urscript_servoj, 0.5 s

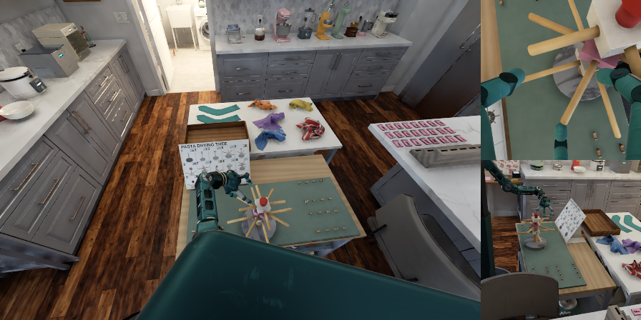R joints 63 29 56 -63 -68 -129, 138 -495 239, -56 -10 -82, 25 93 -28, 99, tips 0 -58 153, 49 29 153, -51 29 153. Torso joints 842. Base. Head -75 50. Camera 50 -75 1003, 16 -62 -77, -97 -25 0
servoj([1.1039, 0.5060, 0.9827, -1.1021, -1.1851, -2.2570])
rq_move(84)
set_thumb([0.000, -0.058, 0.153])
set_index([0.049, 0.029, 0.153])
set_middle([-0.051, 0.029, 0.153])
set_torso([0.842])
set_base([0.000, 0.000, 0.0000])
set_head([-1.3139, 0.8723])

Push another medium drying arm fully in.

servoj([1.0790, 0.5299, 0.9665, -1.1027, -1.2106, -2.2525])
rq_move(85)
set_thumb([0.000, -0.057, 0.153])
set_index([0.050, 0.029, 0.153])
set_middle([-0.050, 0.029, 0.153])
set_base([0.000, 0.000, -0.0003])
